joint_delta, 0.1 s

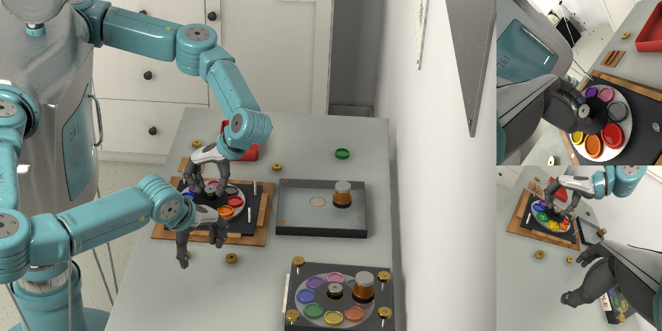R joints 80 74 -80 120 87 -48 -10, 445 -247 93, 1 0 -100, 59 81 1, 70, tips 15 4 124, 23 90 125, 6 90 125. L joints 93 -4 -98 59 116 -105 -133, 424 0 64, -1 -2 -100, 95 -30 -1, 30, tips 15 -24 124, 24 -70 125, 6 -70 125. Torso joints 269. Base. Camera 690 -1465 1150, -10 82 -57, 99 12 -1

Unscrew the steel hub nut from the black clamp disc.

R500500500501500500500499t500500500i500500500m500500500 L506458484510415440334496t500499500i500501500m500503499 B500500500
